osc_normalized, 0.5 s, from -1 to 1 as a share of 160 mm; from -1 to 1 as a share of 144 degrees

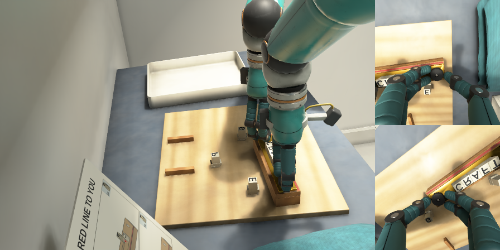R 451 -77 66, 0 0 -100, 40 92 0, 25, tips 0 -21 145, 12 21 146, -12 20 147. L 424 79 66, 1 0 -100, 3 100 0, 23, tips 0 20 146, 12 -20 147, -12 -20 147. Base. Camera 485 659 526, 15 -85 -51, -99 -10 -11

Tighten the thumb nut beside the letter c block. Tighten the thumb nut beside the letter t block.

[-0.006, -0.002, 0.001, 0.000, 0.000, -0.174, 0.93, 0.000, 0.014, -0.003, 0.000, -0.011, 0.001, 0.000, -0.013, -0.001, -0.002, -0.001, -0.004, 0.003, -0.001, -0.172, 0.95, 0.000, -0.035, -0.009, 0.000, 0.028, -0.008, 0.000, 0.020, -0.004, 0.000, 0.000, 0.000]
